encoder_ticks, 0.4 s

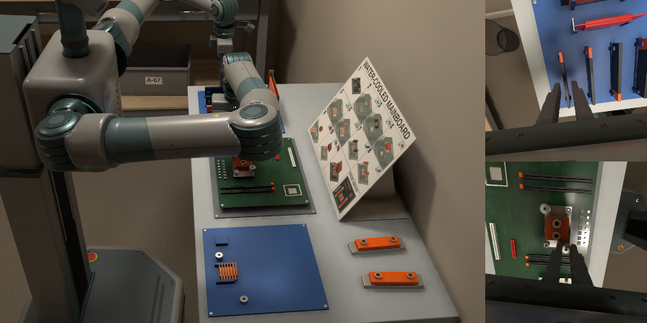R joints 101 12 -94 116 -81 84 -168, 448 37 924, 0 0 -100, -100 -1 0, 16. L joints 114 82 -107 132 97 -93 56, 403 425 923, 0 0 -100, 10 -99 0, 23. Torso joints 618. Base. Camera 444 -1229 1863, 2 79 -61, 100 0 4
3200,2187,982,3367,1130,3006,137,16,3343,2977,835,3548,3153,990,2684,23,618,0,0,2048

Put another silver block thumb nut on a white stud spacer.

3196,2186,979,3367,1125,3004,139,10,3343,2978,835,3548,3153,990,2683,23,618,0,0,2048
